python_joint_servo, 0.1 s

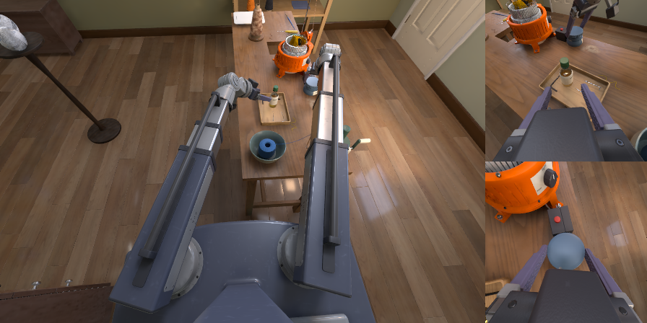R joints 18 172 148 0 -63 0, 840 -419 822, 43 -13 -89, -30 -95 0, 74. L joints -17 72 85 34 -51 -49, 695 -137 881, 47 -61 -64, -80 -60 -1, 60. Torso joints 545. Camera 27 -5 1478, 49 -3 -87, -6 -100 0
right.servo_j([0.306, 0.172, 0.148, 0.002, -1.099, 0.003])
right.gripper.move(0.074)
left.servo_j([-0.297, 0.072, 0.085, 0.602, -0.896, -0.848])
left.gripper.move(0.060)
torso.move(0.545)

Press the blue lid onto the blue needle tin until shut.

right.servo_j([0.306, 0.172, 0.147, 0.002, -1.097, 0.003])
right.gripper.move(0.065)
left.servo_j([-0.298, 0.072, 0.085, 0.602, -0.895, -0.848])
torso.move(0.539)
